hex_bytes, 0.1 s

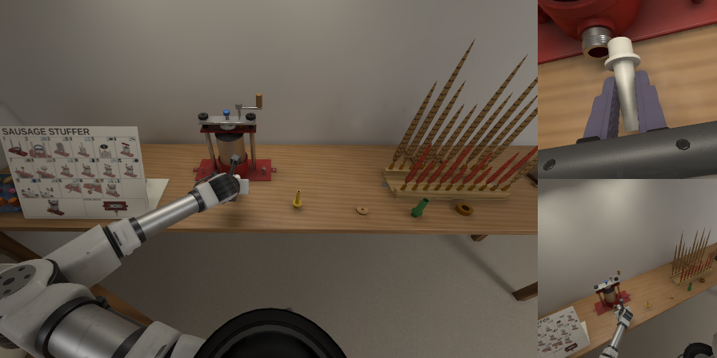R -117 564 535, 1 70 71, 100 0 -1, 16. Base. Camera 615, 0 70 71, 100 0 0

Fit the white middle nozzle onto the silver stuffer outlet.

7E47C081B800800800FFB800800800
